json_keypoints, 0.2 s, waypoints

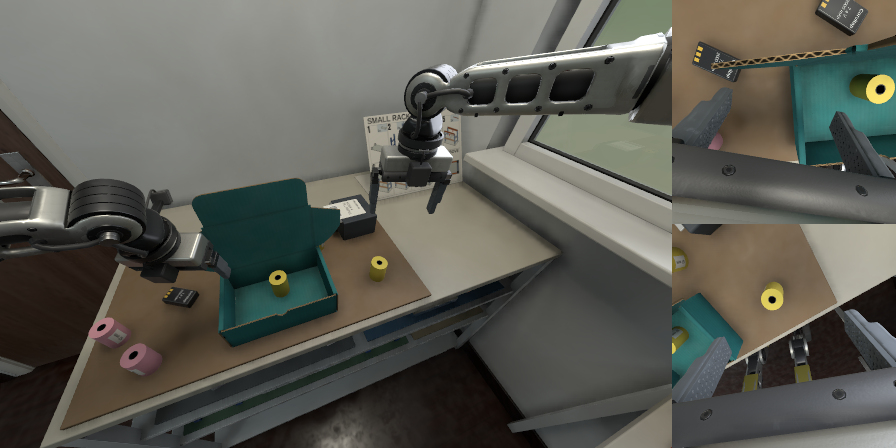R 485 -136 238, 0 0 -100, 0 -100 0, 110. L 378 271 158, 27 4 -96, 3 -100 -3, 95. Base. Head 0 43. Camera 123 0 527, 73 0 -68, 0 -100 0
{"right": {"points": [485.0, -135.9, 357.6, 484.9, -70.8, 237.7, 484.9, -200.8, 237.6]}, "left": {"points": [345.7, 266.0, 273.7, 380.1, 213.3, 156.4, 376.2, 328.4, 160.1]}, "base": [0.0, 0.0, 0.000], "head": [0.001, 0.752]}

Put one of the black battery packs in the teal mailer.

{"right": {"points": [485.1, -135.8, 357.7, 485.0, -70.7, 237.7, 485.1, -200.7, 237.6]}, "left": {"points": [364.0, 382.5, 221.9, 374.5, 322.4, 103.6, 395.0, 435.8, 104.0]}, "base": [0.5, -0.5, 0.000], "head": [0.005, 0.743]}
